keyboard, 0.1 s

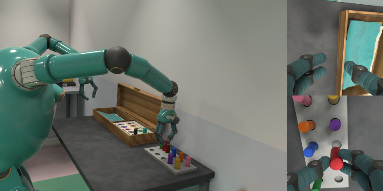R 122 413 1090, 0 100 1, -88 1 -48, 11, tips 0 -15 145, 12 13 147, -12 13 147. L -316 346 1607, 22 97 12, 85 -25 46, 26, tips 0 22 145, 12 -21 146, -12 -21 147. Base. Camera 508, 1 19 98, 100 -6 0

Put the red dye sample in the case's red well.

R> a2 r8 w5 x11
